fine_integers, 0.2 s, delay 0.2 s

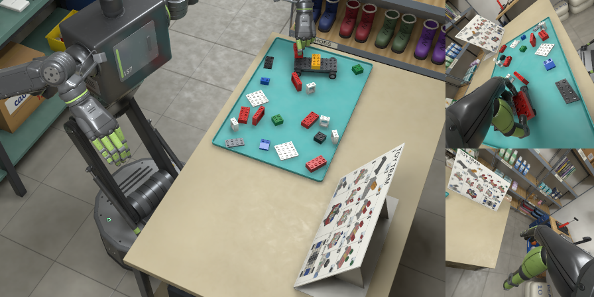R 368 -325 1263, 0 0 -100, 100 0 0, 96, tips 15 -12 123, 21 106 124, 4 106 125, -13 107 122, -28 104 102. L 289 598 895, 0 -1 -100, -66 76 0, 29, tips 15 -16 108, 16 -78 109, 6 -44 64, -10 -41 57, -21 -41 52. Base. Camera 1169 -771 2323, -43 45 -78, 75 66 -3
36797,-32487,126252,-22231,-22190,3,9600,1494,-1202,12307,2112,10563,12425,394,10632,12533,-1255,10667,12163,-2815,10435,10223,28926,59772,89507,10977,-29383,71,2927,1529,-1647,10836,1575,-7772,10859,623,-4376,6411,-967,-4108,5733,-2138,-4064,5221,0,0,0

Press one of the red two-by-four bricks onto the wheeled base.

36881,-32493,126225,-22227,-22189,-12,9600,1492,-1200,12307,2112,10562,12425,393,10631,12533,-1256,10666,12164,-2816,10434,10224,33247,58887,88553,9434,-29969,76,1472,1584,-2600,10650,1675,-6781,10558,622,-4424,6328,-1062,-4264,5593,-2148,-4191,5104,-4,21,1
